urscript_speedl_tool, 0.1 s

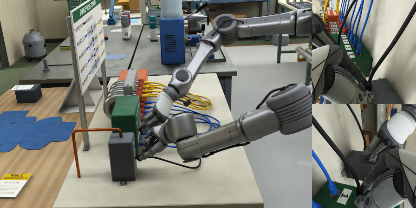R -78 612 1297, -78 63 4, -1 4 -100, 1, tips 16 38 134, 18 61 136, 7 49 68, -11 47 60. L -82 647 1153, -74 67 1, -6 -5 -100, 0, tips 17 -39 134, 18 -63 135, 7 -49 67, -11 -47 60. Base. Camera 724, -2 37 93, 100 5 0

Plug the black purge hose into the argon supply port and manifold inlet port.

speedl(in_tool([0.005, -0.002, -0.007, 0.00, 0.00, 0.00]), a=5) # right
rq_move(255) # right
set_thumb([-0.030, -0.135, 0.050]) # right
set_index([-0.022, 0.125, 0.060]) # right
set_middle([0.000, 0.000, 0.000]) # right
set_ring([0.000, 0.000, 0.000]) # right
speedl(in_tool([0.011, 0.001, -0.005, 0.00, 0.00, 0.00]), a=5) # left
rq_move(255) # left
set_thumb([-0.015, 0.120, 0.045]) # left
set_index([-0.013, -0.111, 0.046]) # left
set_middle([0.000, 0.000, 0.000]) # left
set_ring([0.000, 0.000, 0.000]) # left
set_base([0.000, 0.000, 0.00])
